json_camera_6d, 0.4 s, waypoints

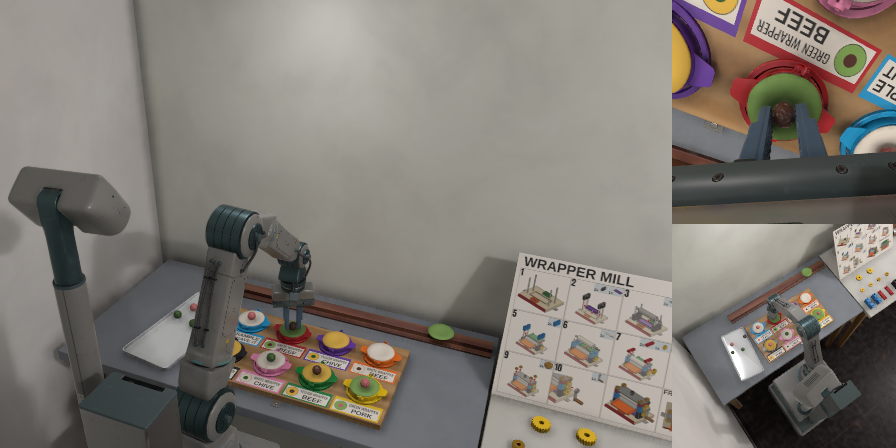R -119 275 1664, -3 89 46, -98 5 -17, 21. Base. Camera 1071, 3 -89 -46
{"arm": {"position": [-0.119, 0.275, 1.664], "rotation": [0.174, 0.460, -0.870, -0.984, 0.050, -0.171], "gripper": 0.021}, "base": [0.000, 0.000, 0.000]}

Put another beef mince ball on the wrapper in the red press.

{"arm": {"position": [-0.120, 0.276, 1.664], "rotation": [0.174, 0.460, -0.870, -0.984, 0.051, -0.170], "gripper": 0.030}, "base": [0.000, 0.000, 0.000]}
